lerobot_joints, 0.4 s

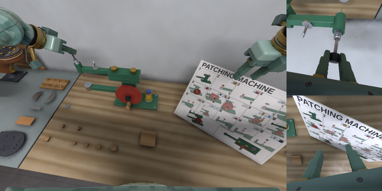R joints 86 71 -65 119 128 -120 88, 428 -336 323, 20 1 -98, 0 -100 -1, 49. L joints 76 62 -64 100 91 -68 -147, 599 307 306, 63 -27 -73, 40 92 1, 20. Torso joints 373. Base. Head 0 52. Camera 129 0 602, 61 0 -79, 0 -100 0
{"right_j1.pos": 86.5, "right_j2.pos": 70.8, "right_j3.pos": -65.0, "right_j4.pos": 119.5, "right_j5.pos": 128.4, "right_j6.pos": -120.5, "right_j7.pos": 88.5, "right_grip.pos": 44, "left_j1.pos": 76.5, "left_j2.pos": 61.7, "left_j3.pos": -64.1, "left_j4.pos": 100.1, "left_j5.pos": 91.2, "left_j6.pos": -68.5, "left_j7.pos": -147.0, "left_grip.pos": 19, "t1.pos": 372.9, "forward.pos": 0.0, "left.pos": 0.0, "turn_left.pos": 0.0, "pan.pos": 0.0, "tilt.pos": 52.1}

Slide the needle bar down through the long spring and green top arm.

{"right_j1.pos": 86.5, "right_j2.pos": 70.8, "right_j3.pos": -65.0, "right_j4.pos": 119.5, "right_j5.pos": 128.4, "right_j6.pos": -120.5, "right_j7.pos": 88.5, "right_grip.pos": 44, "left_j1.pos": 72.5, "left_j2.pos": 61.7, "left_j3.pos": -64.7, "left_j4.pos": 99.9, "left_j5.pos": 87.3, "left_j6.pos": -63.9, "left_j7.pos": -148.1, "left_grip.pos": 0, "t1.pos": 373.0, "forward.pos": 0.0, "left.pos": 0.0, "turn_left.pos": 0.0, "pan.pos": 0.0, "tilt.pos": 52.1}
